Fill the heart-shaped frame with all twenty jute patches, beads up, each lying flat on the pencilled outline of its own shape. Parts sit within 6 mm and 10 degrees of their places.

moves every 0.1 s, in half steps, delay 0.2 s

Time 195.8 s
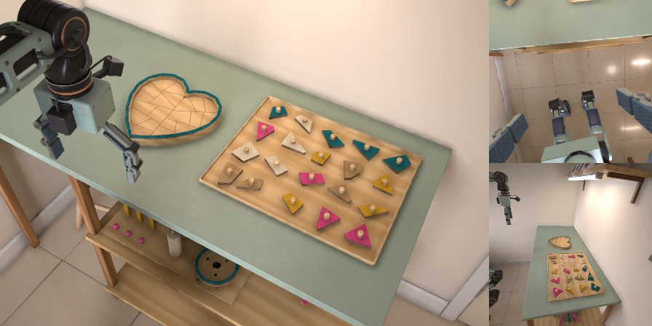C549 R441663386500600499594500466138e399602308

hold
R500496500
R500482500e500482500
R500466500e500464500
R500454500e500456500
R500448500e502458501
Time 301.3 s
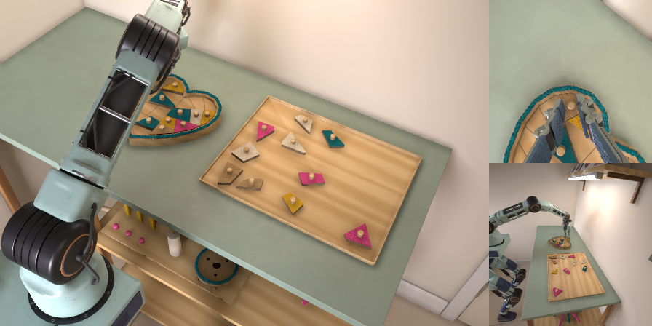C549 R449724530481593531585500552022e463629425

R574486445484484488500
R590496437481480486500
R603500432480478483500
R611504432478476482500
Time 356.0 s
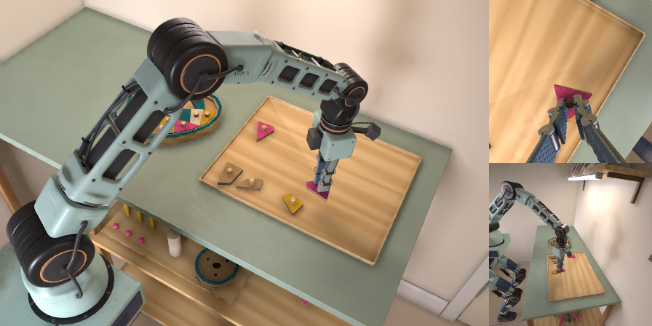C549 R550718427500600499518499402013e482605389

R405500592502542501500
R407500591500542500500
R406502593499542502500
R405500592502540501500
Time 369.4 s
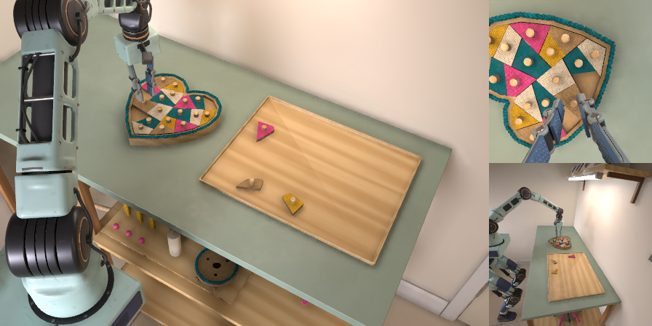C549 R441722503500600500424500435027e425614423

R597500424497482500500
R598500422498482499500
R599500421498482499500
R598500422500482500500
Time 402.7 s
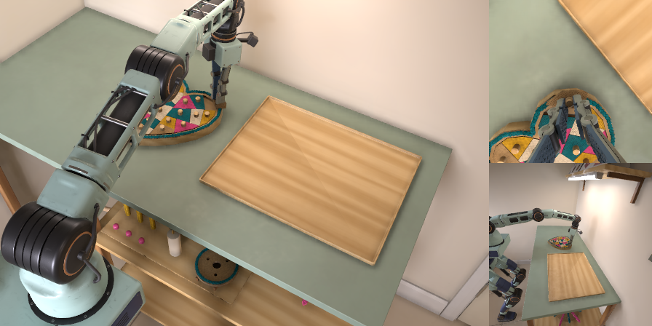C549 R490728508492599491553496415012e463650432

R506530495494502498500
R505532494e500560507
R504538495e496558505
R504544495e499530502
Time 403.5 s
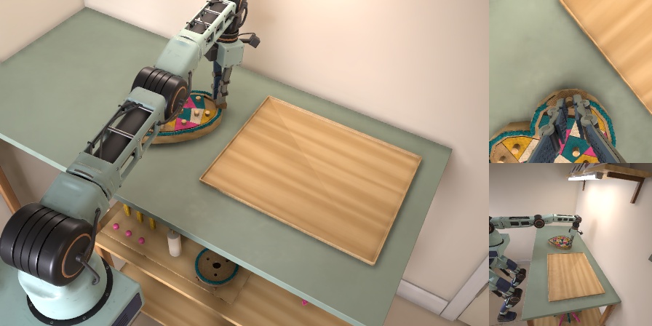C549 R491728508491599491553497415012e464662434

hold
hold
hold
R505546494
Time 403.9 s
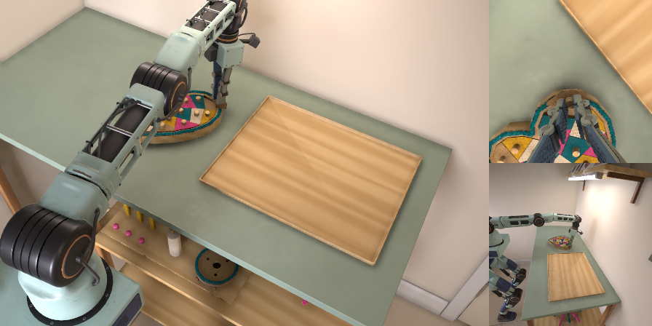C549 R491728508491599491553498415012e464659433

R504538495
R504528495
R502520494
R503516492e496518505
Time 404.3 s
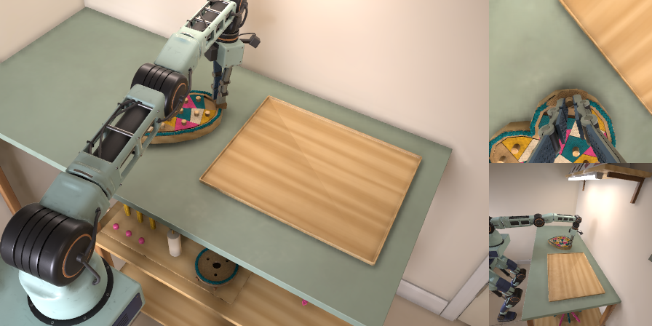C549 R491728508490599491553497415012e464660434

R503514492e498520506
hold
hold
hold
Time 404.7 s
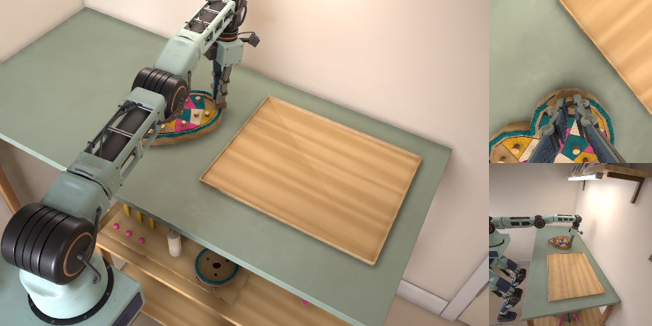C549 R490728508491599489553496415012e464663434

R508520496496500495500e497460493
R509524491499500492500e497416493
R509528487499500492500e494428491
R511534485497502493500
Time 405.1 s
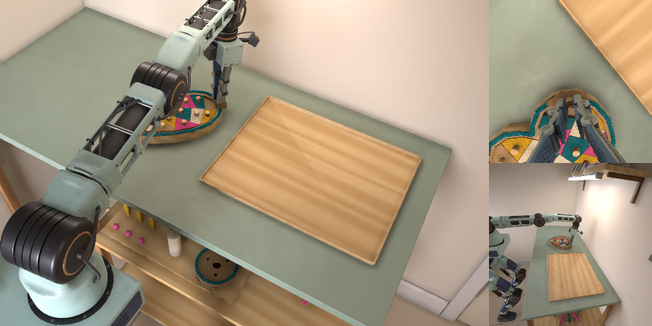C549 R491728508492599490553495415012e464659434

R512540487
R511546488492502494500
R511550488
R511556488
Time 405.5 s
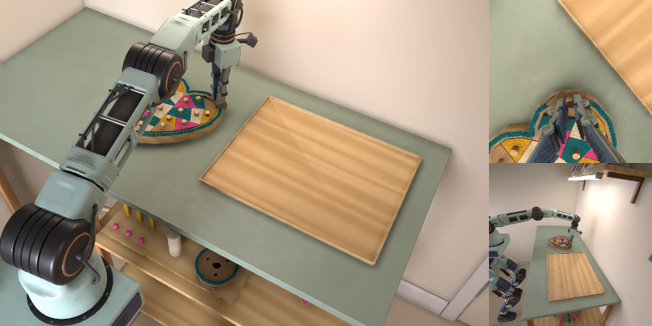C549 R490728508495600493553497415012e463646432

R512560487
R512564487
hold
hold
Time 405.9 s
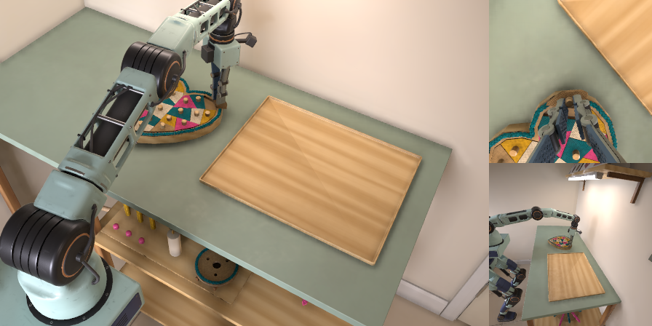C549 R490728508496600494553497415012e463646432

R512556487
R512546487
R512538487
R512530487
R512526487
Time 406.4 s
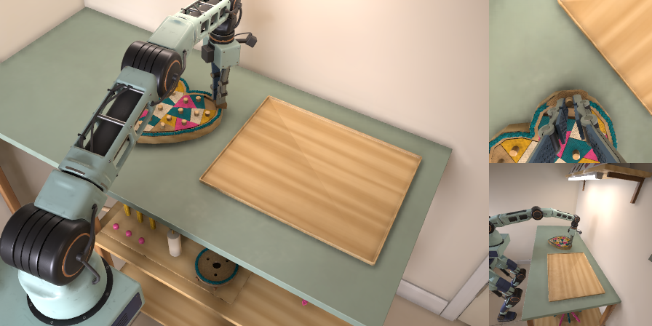C549 R490728508495600493553497415012e463645432

R512522487
hold
R511522488
hold
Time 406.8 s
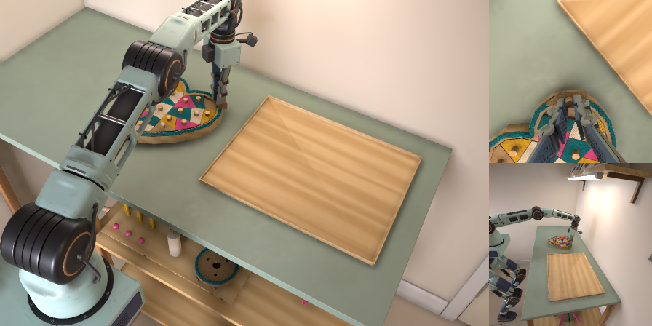C549 R491728508495600493553496415012e463645432

hold
R508520489
R508516489
R508514489
R510510490
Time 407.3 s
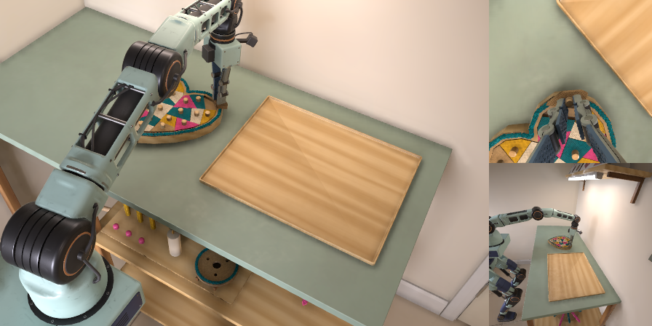C549 R491728508495600492553496415012e463646432

R509508491
R503502492
R492498494500500497500
R480496500507500497500
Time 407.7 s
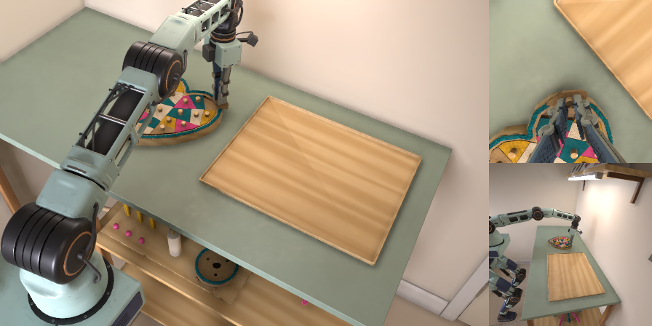C549 R491728507496599491553494415012e463646432

R470494501510500497500
R467494501510500497500
R473496500507500497500
R481498499506502499500
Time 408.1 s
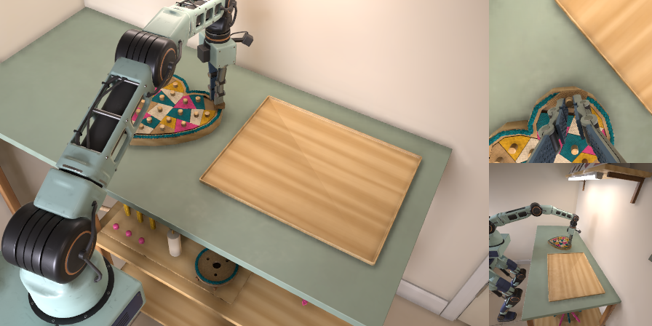C549 R488727506498600494552496415012e460636430

R492500501
hold
hold
hold
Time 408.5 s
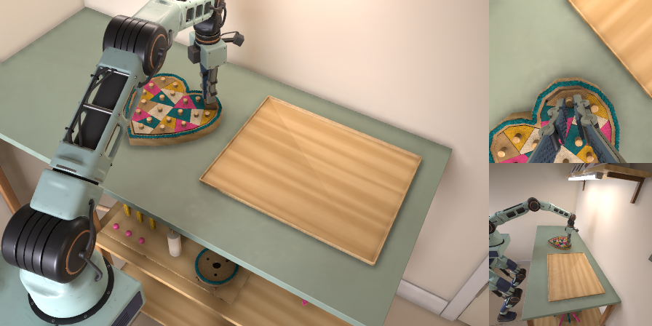C549 R483726506500600498552499414012e457629428

R499502502500498500500
hold
R498506503
R498506503499498502500
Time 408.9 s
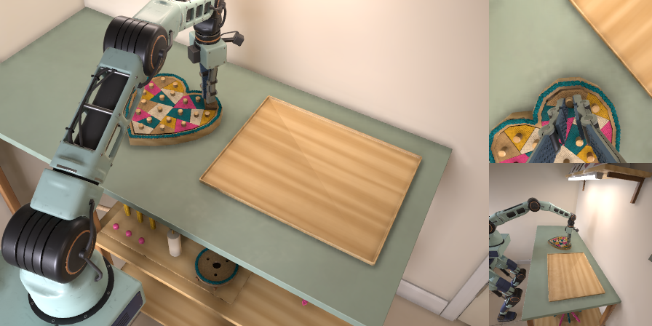C549 R483726507499600498552498415012e457630428

R498508503
R499508502
R498510499
R500512500
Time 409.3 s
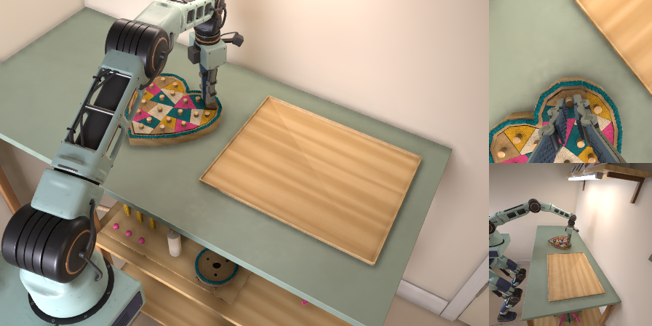C549 R483728507499600497553498415012e457632429

R500514500
R500514500
R500512500
R500510500
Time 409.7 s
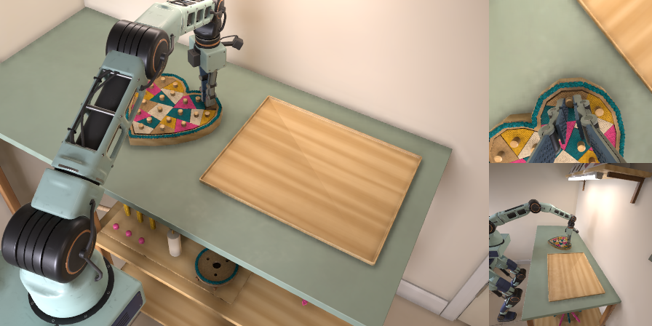C549 R483730507499600497553498415012e457633429

hold
R500504500
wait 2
R500504500500500500510
R500504500500500500509
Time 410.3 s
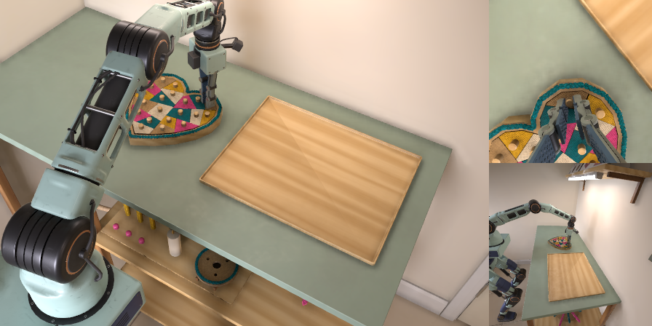C549 R483732507499600497553499415012e458633429

hold
hold
R500498500
R500486500
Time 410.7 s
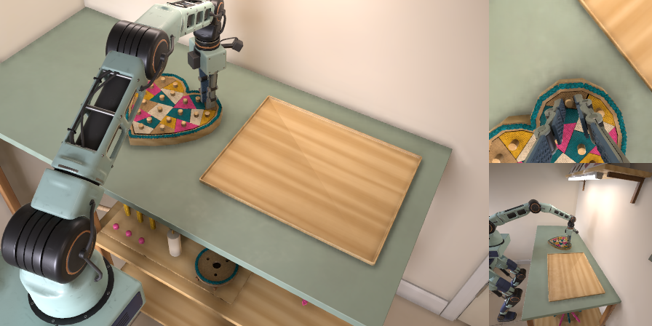C549 R483731507499600498553499415021e457633429

R500464500
R500440500
R498422496
R495414489
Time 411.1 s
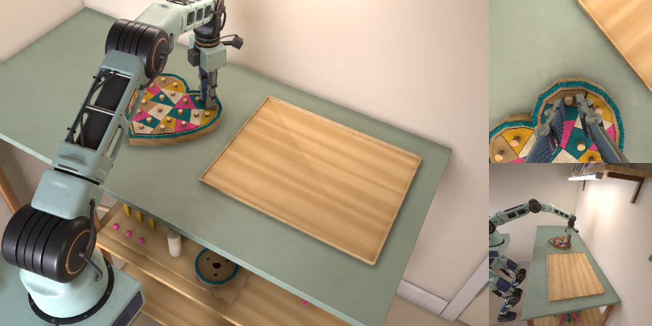C549 R483728507499600497553498415022e457632429

R491410474500500500540
R486410455500500500540
R480416436500500500540
R474428420500502500540
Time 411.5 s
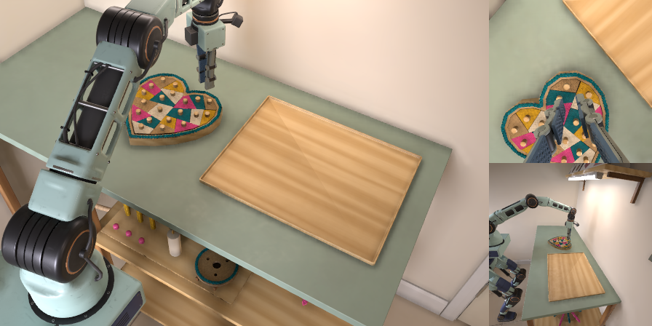C549 R482710505499600498553499415023e455621424

R470448412500502500537
R471470410
R474488422499500502500
R480496439
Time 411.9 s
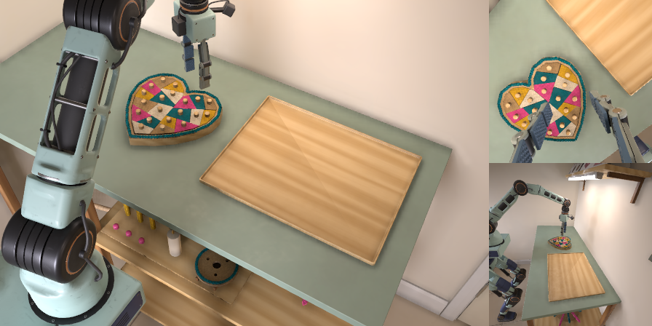C549 R476694489500600500553500415074e450601408

R488500459
R494502478
hold
R498500499
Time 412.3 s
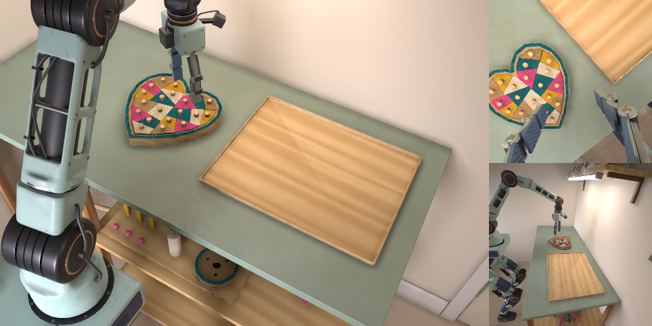C549 R472692475499600500553500415083e446592396

R500500500500500500500
hold
hold
hold
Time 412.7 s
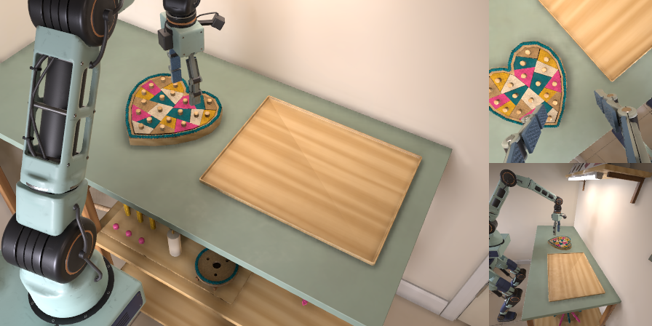C549 R471692474499600499553500415083e446591395

hold
hold
hold
hold
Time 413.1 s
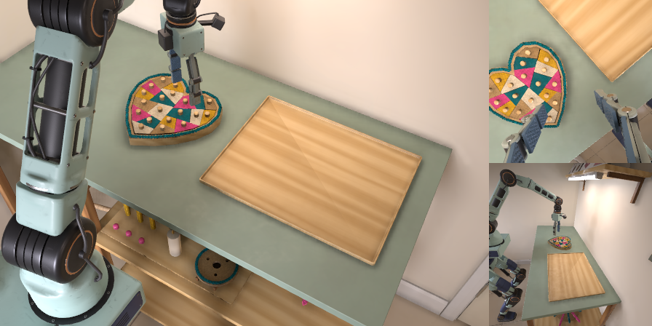C549 R472692474499600500553500415083e446591395

hold
hold
hold
hold
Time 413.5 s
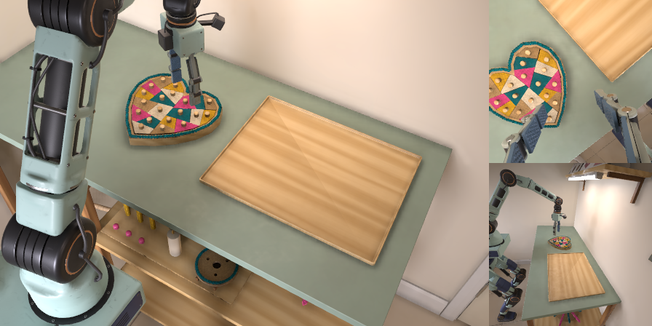C549 R472692474499600500553500415083e446591395

done
